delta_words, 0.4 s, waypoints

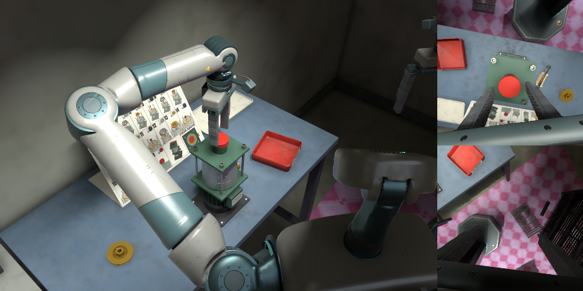R 548 668 854, 0 100 1, 99 0 14, 128. L 3 769 855, 0 100 1, -37 1 -93, 68. Base. Camera 1088, 0 69 72, 100 0 0

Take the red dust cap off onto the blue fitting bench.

R down 1 L right 1 down 22 away 1 B500500500
